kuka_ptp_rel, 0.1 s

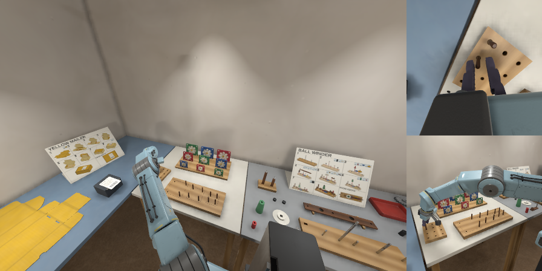R joints 36 78 -24 43 16 50 -19, 614 -535 67, 22 -26 -94, -76 -65 0, 20. Torso joints 584. Base. Camera -29 100 817, 30 -82 -50, -94 -34 0

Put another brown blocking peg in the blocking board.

PTP_REL {A1 0.12, A2 0.36, A3 0.07, A4 -0.23, A5 0.05, A6 -0.17, A7 0.03}
